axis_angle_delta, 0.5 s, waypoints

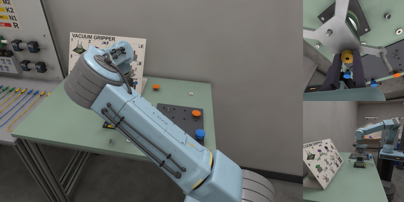R 557 -285 138, 0 0 -100, -2 -100 0, 22. Base. Camera 149 261 651, 35 -70 -62, -89 -46 2

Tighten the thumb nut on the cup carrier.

position: -0.6 0.3 0.1; rotation: 0.00 0.00 -1.00 32.8; gripper: 1.2
base: 0.0 0.0 0.0
